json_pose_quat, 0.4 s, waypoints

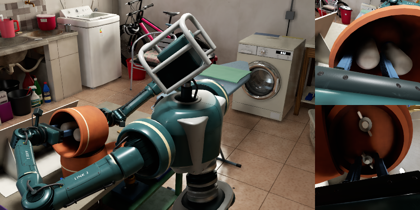R 465 48 221, 0 97 24, -20 -24 95, 30. L 466 148 246, 0 -97 -24, -100 1 -1, 56. Base. Camera -447 901 865, 50 -76 -41, -84 -55 0
{"right": {"position": [0.465, 0.048, 0.221], "rotation": [0.078, -0.063, 0.613, 0.783], "gripper": 0.030}, "left": {"position": [0.466, 0.148, 0.246], "rotation": [0.435, 0.555, -0.560, 0.435], "gripper": 0.056}, "base": [0.000, 0.000, 0.000]}

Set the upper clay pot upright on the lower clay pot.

{"right": {"position": [0.465, 0.000, 0.208], "rotation": [0.075, -0.102, 0.650, 0.749]}, "left": {"position": [0.465, 0.205, 0.261], "rotation": [0.438, 0.561, -0.555, 0.431]}}
